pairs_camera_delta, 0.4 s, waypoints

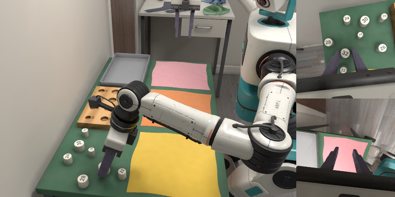R 165 -300 1310, -2 88 48, 99 7 -10, 50. L -123 191 790, -34 76 55, 12 -54 83, 41. Base. Camera 1468, 0 -83 -55

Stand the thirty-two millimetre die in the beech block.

R: position x=+0 y=+0 z=+0 rotation rx=+0.1 ry=-0.6 rz=-0.4 | L: position x=+0 y=+1 z=+0 rotation rx=+0.1 ry=+0.4 rz=-0.1 grip=-15 | base forward=+0 left=+0 turn_left=+0.0
